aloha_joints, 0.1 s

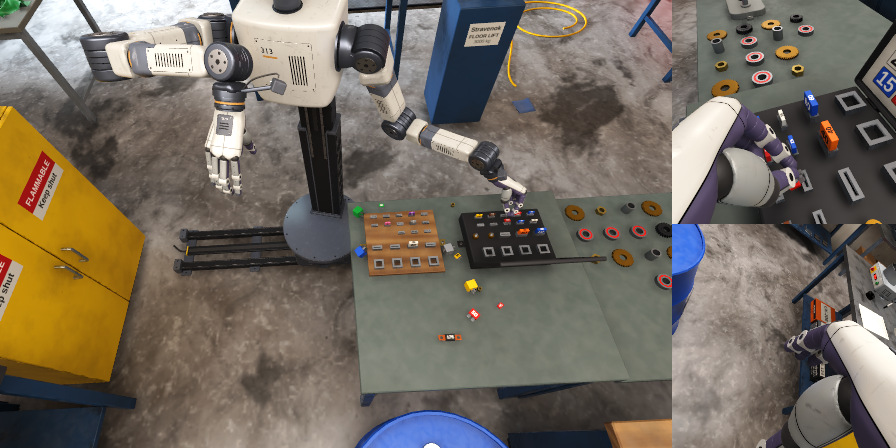R joints 113 18 -84 100 -103 94 -98, 520 19 1380, 0 0 -100, 100 0 0, 96, tips 15 -12 123, 21 106 124, 4 106 125, -13 107 122, -28 104 102. L joints -14 15 65 96 10 -56 58, 237 739 969, 51 14 -85, 26 -97 0, 0, tips 15 -43 124, 17 -53 125, 7 -44 67, -9 -40 59, -21 -40 53. Torso joints 891. Base. Camera 977 355 2019, -48 -14 -86, -21 98 -4
[-0.242, 0.260, 1.137, 1.672, 0.183, -0.977, 1.008, 0.00, 0.015, -0.043, 0.124, 0.017, -0.053, 0.125, 0.007, -0.044, 0.067, -0.009, -0.040, 0.059, -0.021, -0.040, 0.053, 1.974, 0.310, -1.474, 1.751, -1.794, 1.633, -1.717, 1.00, 0.015, -0.012, 0.123, 0.021, 0.106, 0.124, 0.004, 0.106, 0.125, -0.013, 0.107, 0.122, -0.028, 0.104, 0.102, 0.891, 0.000, 0.000, 0.000]

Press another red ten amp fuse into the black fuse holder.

[-0.242, 0.260, 1.137, 1.671, 0.185, -0.975, 1.007, 0.00, 0.017, -0.055, 0.120, 0.019, -0.042, 0.120, 0.007, -0.044, 0.064, -0.010, -0.041, 0.058, -0.021, -0.041, 0.052, 1.974, 0.309, -1.474, 1.751, -1.794, 1.633, -1.717, 1.00, 0.015, -0.012, 0.123, 0.021, 0.106, 0.124, 0.004, 0.106, 0.125, -0.013, 0.107, 0.122, -0.028, 0.104, 0.102, 0.891, 0.000, 0.000, 0.000]
